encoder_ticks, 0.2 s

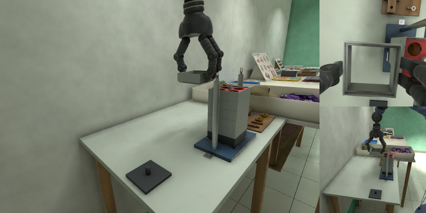R joints 125 36 -126 109 -75 21 3, 728 -257 229, -4 -10 -99, -89 46 -1, 85, tips 0 -57 176, 15 51 178, -15 51 178. Torso joints 658. Camera 657 305 286, 34 -90 -29, -94 -33 -6
3468,2453,619,3284,1199,2293,2086,85,0,-57,176,15,51,178,-15,51,178,658

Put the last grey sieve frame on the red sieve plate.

3495,2462,633,3348,1195,2312,2139,71,0,-48,176,15,43,177,-15,43,177,658
